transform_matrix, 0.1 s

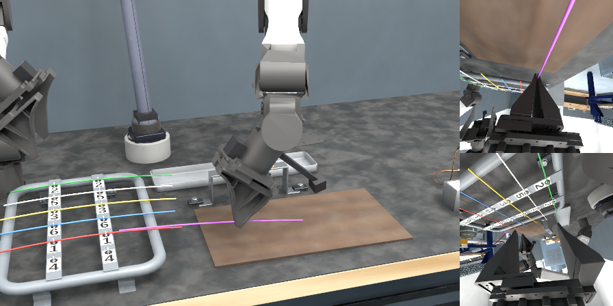R 198 -241 993, 16 61 -77, -94 34 7, 75. L 435 42 898, -9 -58 -81, 99 -14 -1, 2. Camera 1214 -282 1377, -86 34 -39, 37 93 -2
right matrix: -0.302 -0.940 0.161 0.198 -0.717 0.335 0.612 -0.241 -0.628 0.070 -0.775 0.993; gripper: 0.075
left matrix: 0.109 0.990 -0.093 0.435 0.798 -0.143 -0.585 0.042 -0.592 -0.011 -0.806 0.898; gripper: 0.002

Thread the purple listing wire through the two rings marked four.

right matrix: -0.303 -0.940 0.160 0.198 -0.718 0.335 0.610 -0.241 -0.627 0.070 -0.776 0.993
left matrix: 0.112 0.990 -0.086 0.452 0.803 -0.141 -0.580 0.046 -0.586 -0.004 -0.810 0.901; gripper: 0.001
